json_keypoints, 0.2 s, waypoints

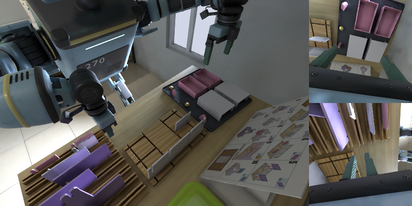R 404 -177 863, 1 1 -100, -100 0 -1, 22. L 495 292 999, 0 -1 -100, 10 99 -1, 110. Base. Camera 746 -237 1322, -53 43 -73, 66 75 -4
{"right": {"points": [403.5, -177.9, 983.4, 425.1, -177.0, 863.5, 383.3, -177.0, 863.3]}, "left": {"points": [495.0, 292.9, 1118.9, 501.7, 356.9, 998.6, 488.5, 227.6, 999.2]}, "base": [0.0, 0.0, 0.000]}

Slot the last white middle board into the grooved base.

{"right": {"points": [376.8, -232.1, 981.3, 397.6, -231.9, 861.3, 355.9, -231.9, 861.3]}, "left": {"points": [494.7, 292.8, 1118.6, 501.3, 357.0, 998.4, 488.1, 227.7, 998.9]}}
